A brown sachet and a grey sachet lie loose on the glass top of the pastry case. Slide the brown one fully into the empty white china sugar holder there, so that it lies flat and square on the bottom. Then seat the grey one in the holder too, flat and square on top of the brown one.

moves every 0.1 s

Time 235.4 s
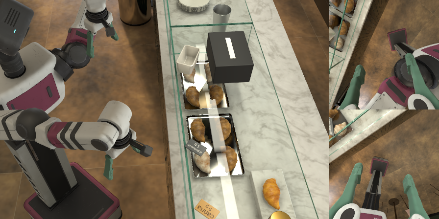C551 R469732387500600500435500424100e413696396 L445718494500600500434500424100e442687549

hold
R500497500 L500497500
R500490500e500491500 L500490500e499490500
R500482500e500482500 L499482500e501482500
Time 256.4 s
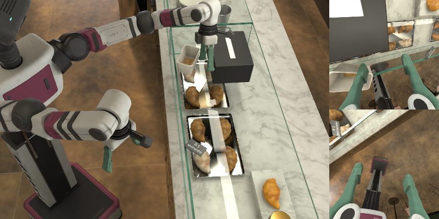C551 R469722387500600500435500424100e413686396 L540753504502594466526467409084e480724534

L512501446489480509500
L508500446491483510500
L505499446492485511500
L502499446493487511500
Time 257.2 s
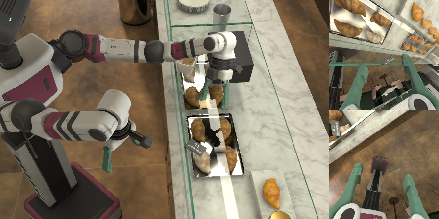C551 R469722387500600500435500424100e413686396 L541753456488585449571471435084e490728498

L485502449501492511500
L483505450502494511500
L480512454504495510500
L478520459506496510500
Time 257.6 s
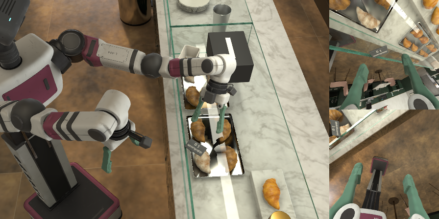C551 R469722387500600500435500424100e413686396 L533757434479585452580487441084e489728481

L479529470507498508500
L482537483507500506500
L488535494505501505500
L494526501
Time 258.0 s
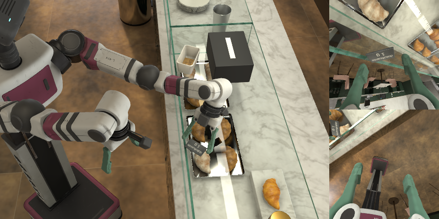C551 R469722387500600500435500424100e412686396 L526772427470587460581500441084e485732472

L498516502
L500510501500500500500
L500504500
hold
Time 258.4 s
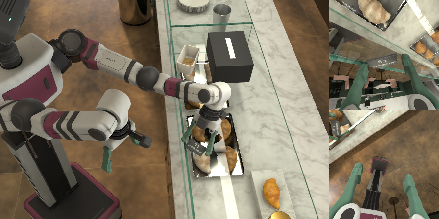C551 R469722387500600500435500424100e413686396 L526775428470587460581500441084e485735472

hold
hold
R500500500 L500502499500500500480
hold
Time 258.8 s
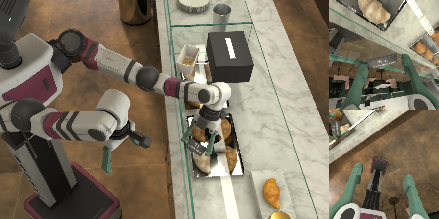C551 R469722387500600500435500424100e413686396 L526775428471587460581500441084e485735472

hold
hold
L501503499
hold
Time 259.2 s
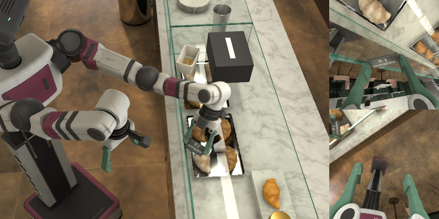C551 R469722387500600500435500424100e413686396 L526775428470587460581500441068e485734471

hold
hold
L503494499499500499495
L506485502498501498500
L513478514496506493500
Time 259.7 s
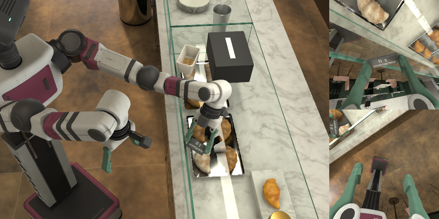C551 R469722387500600500435500424100e412686396 L527772428472587459580498440068e485733472

L518477529494511488500
L519484541493515486500
R499499502 L518491548493518485500
L514495551493519484500
